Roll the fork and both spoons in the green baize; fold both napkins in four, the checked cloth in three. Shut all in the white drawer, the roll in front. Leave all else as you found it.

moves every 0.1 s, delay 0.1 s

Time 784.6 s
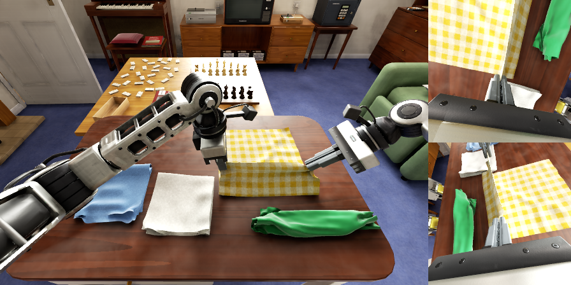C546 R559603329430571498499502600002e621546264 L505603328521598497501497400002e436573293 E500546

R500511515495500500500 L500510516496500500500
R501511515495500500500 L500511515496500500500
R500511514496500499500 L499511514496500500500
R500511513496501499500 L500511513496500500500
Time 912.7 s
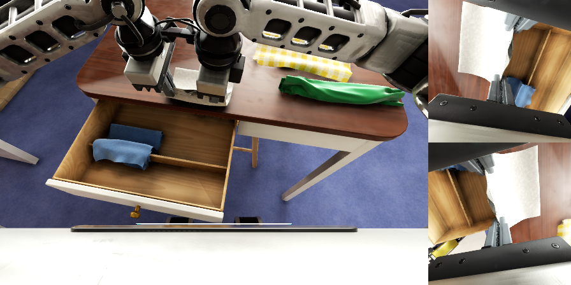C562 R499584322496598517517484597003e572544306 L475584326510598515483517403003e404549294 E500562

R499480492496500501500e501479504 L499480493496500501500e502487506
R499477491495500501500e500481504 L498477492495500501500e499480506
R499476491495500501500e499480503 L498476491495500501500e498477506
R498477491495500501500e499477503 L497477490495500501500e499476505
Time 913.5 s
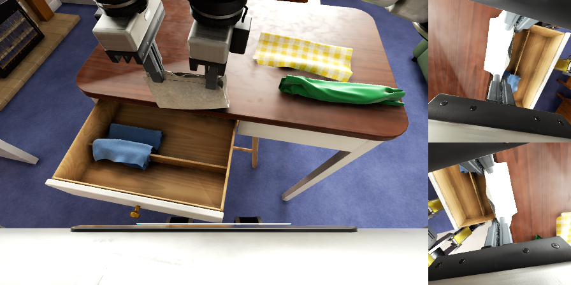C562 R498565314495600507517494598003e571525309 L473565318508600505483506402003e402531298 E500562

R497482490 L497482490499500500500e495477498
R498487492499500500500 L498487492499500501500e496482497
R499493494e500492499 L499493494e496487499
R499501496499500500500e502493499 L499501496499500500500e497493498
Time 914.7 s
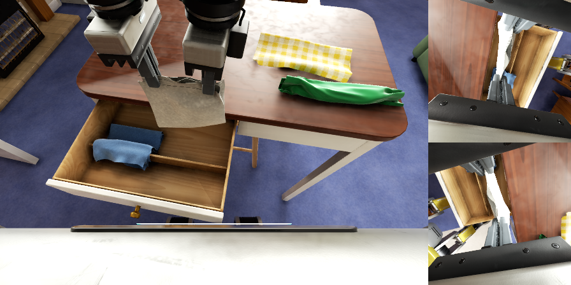C562 R497567312494600505517496598003e571523309 L473567316507600502483504402003e400526296 E500562

R502515509 L502516509
R502515509 L502515509
R502514508 L501514508
R501513507 L501513506
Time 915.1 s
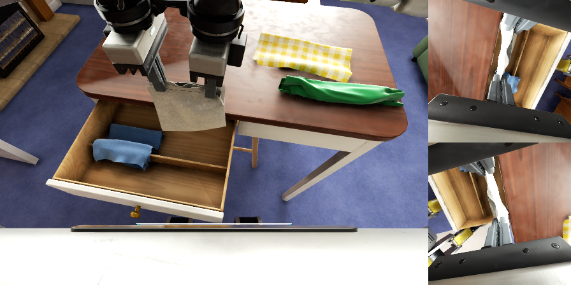C562 R497574315494600505517496598003e572527308 L473574320507600502483503402003e401529297 E500562

R501512506 L501512506
R501512505 L501512506
R501511505 L501511505
R501508504 L500508504
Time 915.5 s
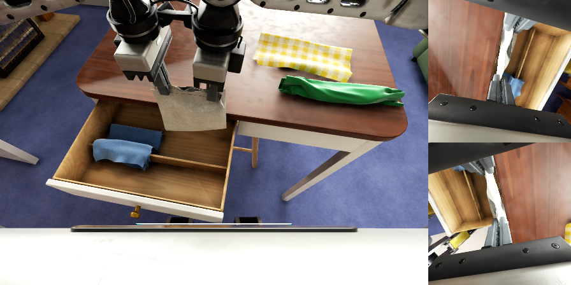C562 R498580318494600505518496598003e573530308 L474580322507600502483504402003e402532297 E500562

R501505503 L500505503
hold
hold
hold
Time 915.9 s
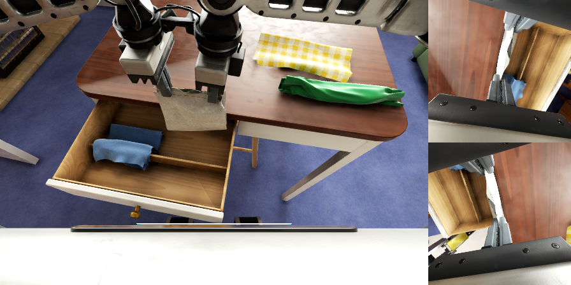C562 R498582319494600505517496598003e573531308 L474582324507600502483504402003e402533297 E500562

hold
hold
hold
hold
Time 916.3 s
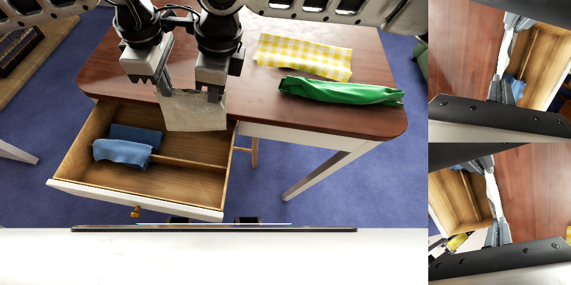C562 R498582319494600505518496598003e573531308 L474582324507600502483504402003e402533297 E500562

R500502500 L500502500
R499505500 L499505500
R499509499 L499509499
R499512499 L499512499
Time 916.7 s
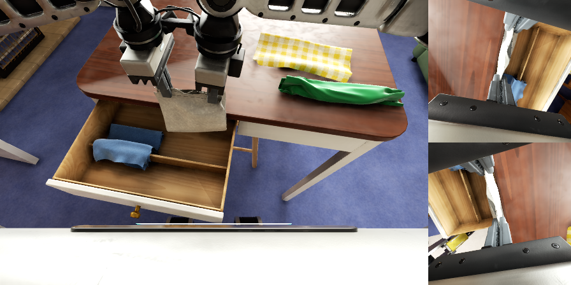C562 R498583320494600505518496598003e573532308 L474583324507600503483504402003e402534297 E500562

R499514497 L499514498
R498514496 L498514496
R498513494501500500500 L498513494501500500500
R499513492502500500500 L498513492502500500500
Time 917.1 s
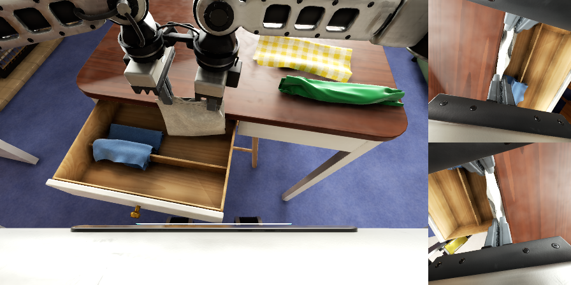C562 R497589318494600505518496598003e572535308 L473589323507600502483504402003e401536296 E500562

R499512491 L499512491
R499511491502500500500 L498511491502500499500
R498511490 L498511490
R498510489502500499500 L498510489502500500500
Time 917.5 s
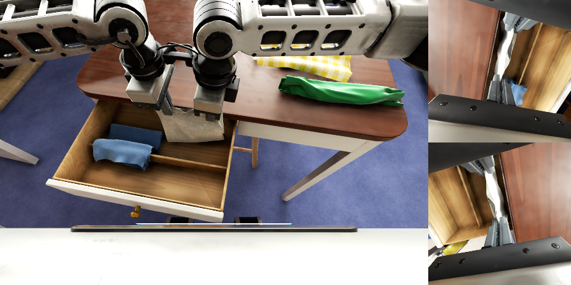C562 R497595314494600508518493598003e572538307 L472595318508600506483507402003e399540294 E500562

R499510490502500499500 L498510490502500500500
R499510490502500500500 L498510490502500500500
R498510490502500500500e497501501 L498510490502500500500
R498510489502499499500e495502501 L498510489502500500500e495502496
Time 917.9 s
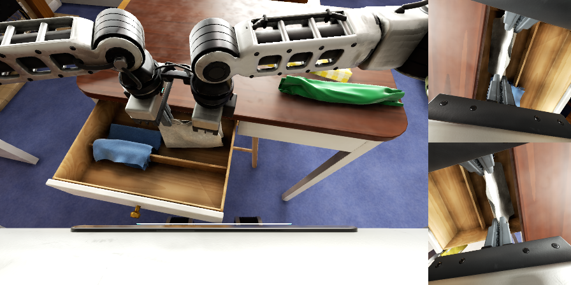C562 R496598310495599511518491598003e571540307 L472598315508599508483509402003e397541292 E500562

R498510489503500499500 L498510489503500499500
R498510489503500500500 L498510490503500499500
R498510489502500500500 L498511489502500500500
R498510490502500499500 L498510490502500500500
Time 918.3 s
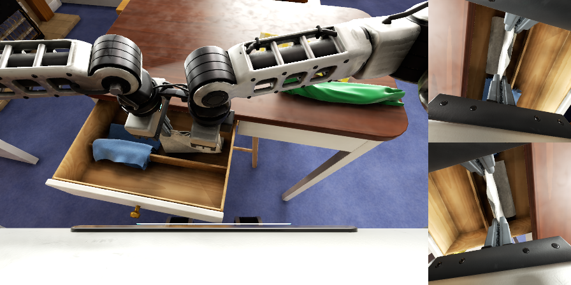C562 R495603306495599515517486598003e569541308 L471603310509599512483514402003e395543290 E500562

R498510489503500499500 L498510489503500500500
R498510489 L498509489503500499500
R499510489502500500500 L498509489502500499500
R498509489502500500500 L498510490502500500500
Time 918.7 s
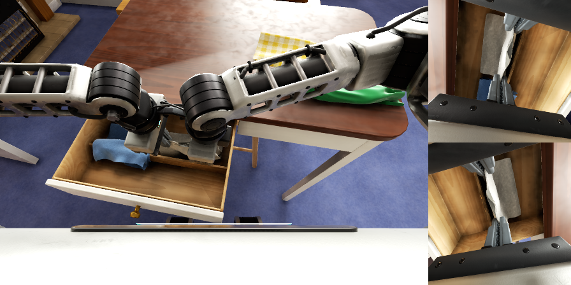C562 R494607301496598518517483597003e566545307 L470607305510598516483518403003e393546287 E500562

R498509489502500500500 L498510489
R498509490 L498509489501500500500
R498510489501500499500 L498510488501500500500
R498510488 L498509488e496515489
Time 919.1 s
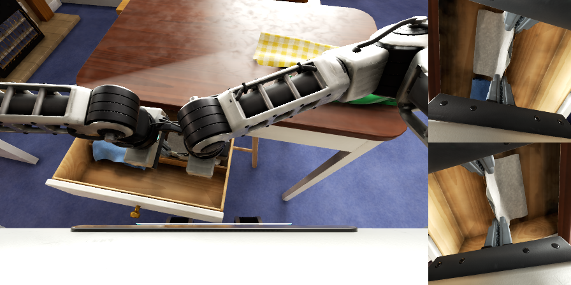C562 R494611296496598520517480597003e564548307 L469611300510598518483519403003e392548285 E500562

R498508488 L498508488e496516488
R498506488 L498507489501500499500e496511489
R499505491 L498505492e497508491
R499503495 L499503495500500500500e499507494
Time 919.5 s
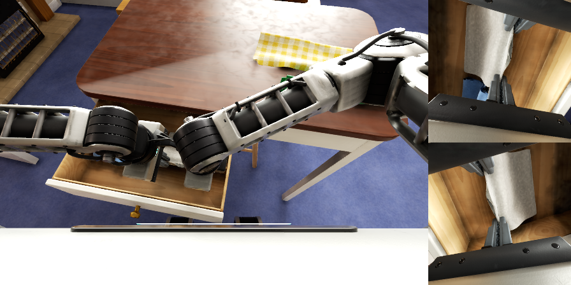C562 R493615291497598521517480596003e560551306 L468615295511597519483521404003e391555280 E500562

R500502498 L500501497e500504497
R500501499
L500500500
hold
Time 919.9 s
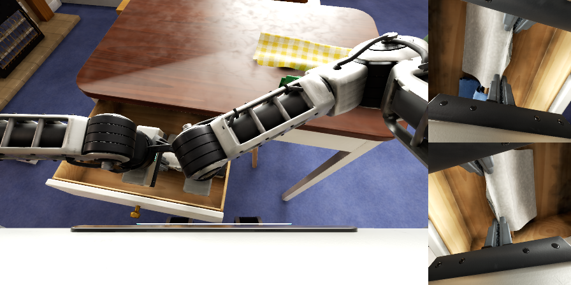C562 R492616290497598521517480596003e560552306 L468616294510598519483521404003e391556279 E500562

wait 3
R500499500501500500521 L500500500500500500521
R500499499 L500499499e500505496
R500498498 L499498498e500507494
R500498498 L499498498e499506495
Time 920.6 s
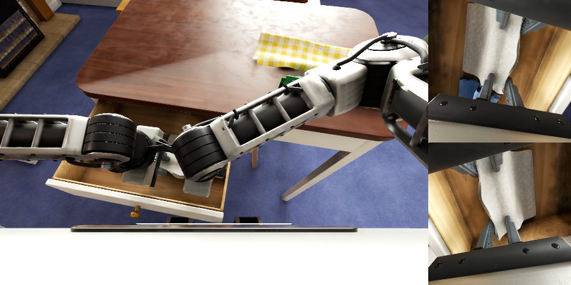C562 R493615289497598522517479596024e560552306 L468615294511598519483521404024e390557277 E500562

R499498498 L499498499
L500499498
hold
hold
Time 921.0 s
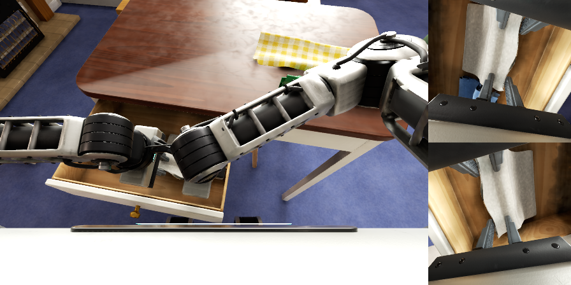C562 R492614289497598522517479596024e559552306 L468614293511598519483521404024e390558277 E500562

hold
hold
R500496499499499500500 L499496500
R500492499498499500500 L499492500499501501500
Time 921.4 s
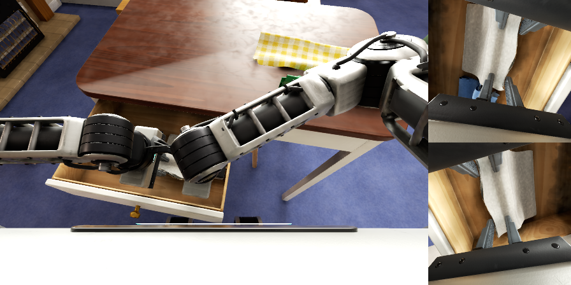C562 R492614289497598522517479596024e559551306 L468614293511598519483521404024e390558277 E500562

R500488499498499501500 L498488499498501501500
R500485498498499501500 L497485498497501501500
R499483498497499500500 L497483498497502501500
R499484498497499500500 L497484498497502501500
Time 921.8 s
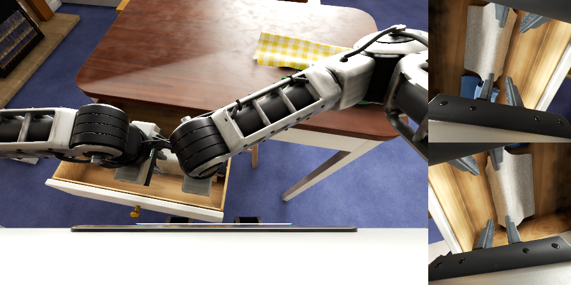C562 R492609288496598518515482597024e560549307 L467609292509598516482517403024e390555278 E500562

R499487499497499500500 L498487499498501500500
R500491499498499500500 L498491499498501500500
R500495500 L499495500
hold
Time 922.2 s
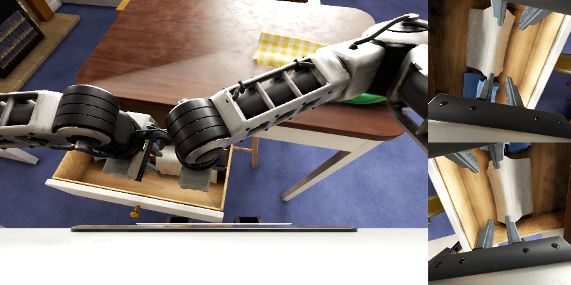C562 R492604287496599515514486598024e561547307 L466604292510599513480515403024e389553279 E500562

R500500500
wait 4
R499500499
hold
hold
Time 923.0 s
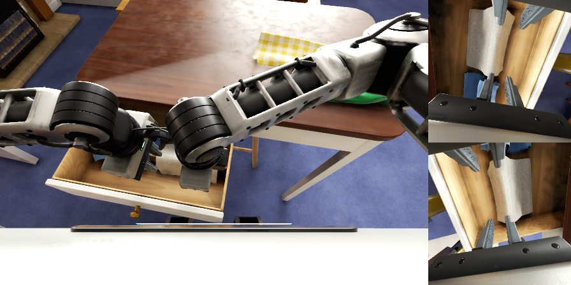C562 R492603287496599515514486598024e560547307 L466603292509599513479514403024e389553279 E500562

hold
R499500502500496499540 L495499502500503501540
R498499505500491498540 L488498506501508502540
R497497509501485496535e496487504 L478497512502515503540
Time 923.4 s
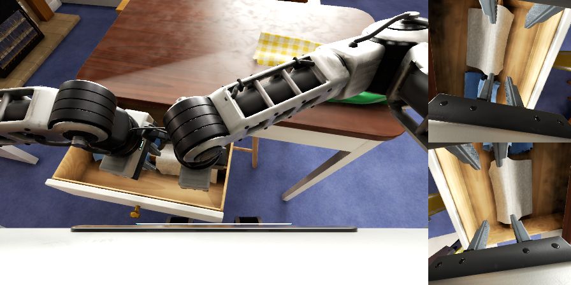C562 R491603288496599515510486599060e560546307 L465603292509599512476514404024e388552279 E500562

R496496511501479495500e494484504 L471497516503521504540
R494496513501476494500 L467496518503524505540
R494497513501474494500 L468497518503526505540
R495499513501473494500 L474499517504528506535
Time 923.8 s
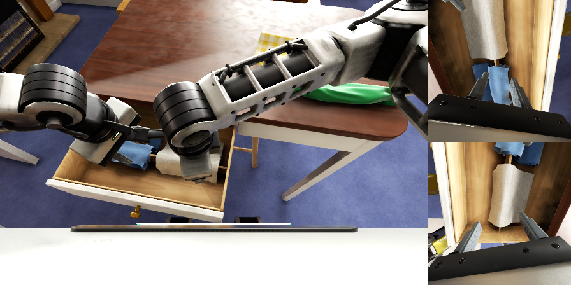C562 R489602293499599515472485595080e557540309 L450602300507599514442515420064e379543269 E500562

R495501513501471494500 L481502515504529506500
R496504512501470494500 L487504514503530506500
R496506512501470493500 L491505513503531506500
R496506513501470493500 L492506513503531507500e499495502
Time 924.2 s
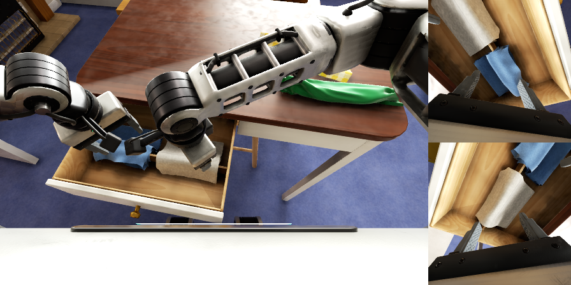C562 R487603299502599517433488573080e554536310 L444603306505599516412512454080e377540266 E500562

R495505512501469493500 L492506513503530507500
R495505512501469493500 L493506513503530506500
R496506512501470494500 L494506512503530505500
R497508511501475495500 L494508511504525505500
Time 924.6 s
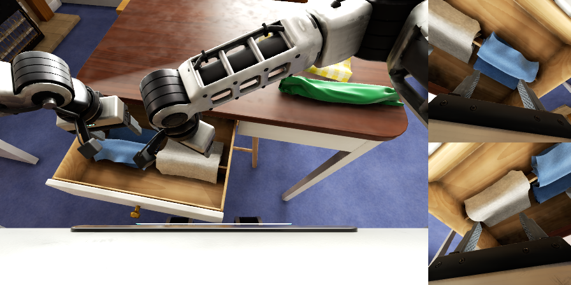C562 R485606303503598519409495541080e552534310 L441606311504598518400505492080e377539267 E500562

R498510510501481495500 L496510510504519504500
R499512508502489497500 L498512508503511502500
R500513507502495499500 L500513507502505501500
R501511505502499500500 L501511505502501500500
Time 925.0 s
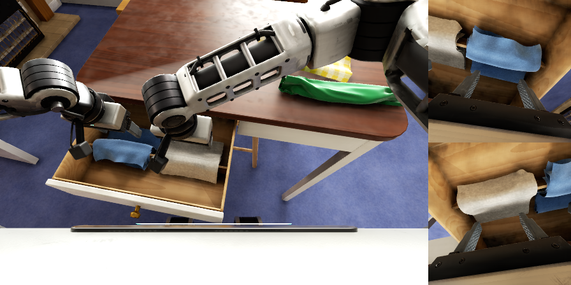C562 R485610308504597522402500518080e550534310 L440610315504597522401500517080e377540267 E500562

R500507503 L501507503
R500503501501500500500 L500503501
R500501500
hold
